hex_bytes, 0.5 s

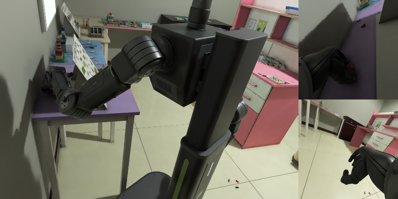R 401 861 921, -25 88 40, 30 -32 90, 16, tips 13 19 90, 14 59 92, 5 37 62, -8 34 55, -18 32 50. L -431 598 931, 7 99 12, 84 1 -54, 16, tips 14 -19 90, 14 -60 92, 5 -37 62, -8 -34 56, -18 -33 50. Base. Camera 1361, 7 51 86, 99 -13 0

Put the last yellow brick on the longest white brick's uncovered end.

800800800800800800CA68008008008008008008008008008008008008008008007FA804833800800800D2D7FB7E27FA80282A800800800800800800800800800800800800800
